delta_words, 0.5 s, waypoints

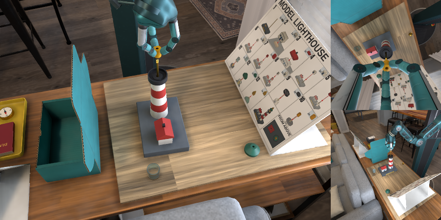R -24 481 555, 1 100 1, 68 -1 73, 14, tips 0 -14 152, 15 9 152, -14 8 152. Base. Camera 792, 0 80 60, 100 1 0

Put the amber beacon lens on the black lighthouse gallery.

R left 1 down 9 near 3 tipaway 1 close 14t500509496i490494495m511494494 B500500500
